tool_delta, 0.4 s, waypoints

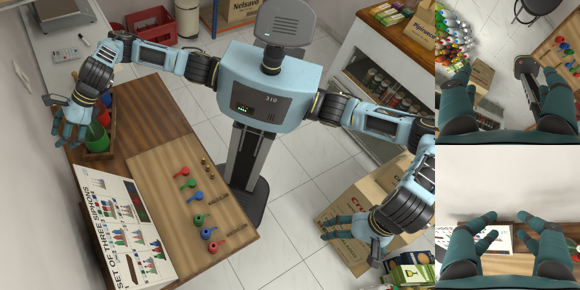R -389 698 454, -53 75 -41, -51 11 86, 32, tips 19 -24 131, 19 24 131, -19 24 131, -19 -24 131. L 390 721 191, 0 100 0, -94 0 35, 112, tips 19 66 131, 19 -66 131, -19 -66 131, -19 66 131. Base. Camera 1165, 5 84 54, 100 -7 0

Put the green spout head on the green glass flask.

R361361570485479558499t500499500i500500500m500499500 L501499500500500500500 B500500500
